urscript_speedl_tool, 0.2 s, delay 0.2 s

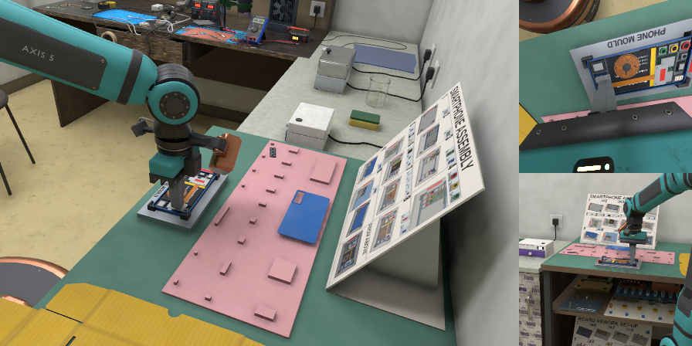R -119 488 615, 0 100 0, 30 0 95, 0. Camera 523, 5 55 83, 100 -9 0

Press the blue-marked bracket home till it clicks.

speedl(in_tool([-0.023, 0.009, -0.069, -0.01, 0.00, -0.09]), a=5)
rq_move(255)
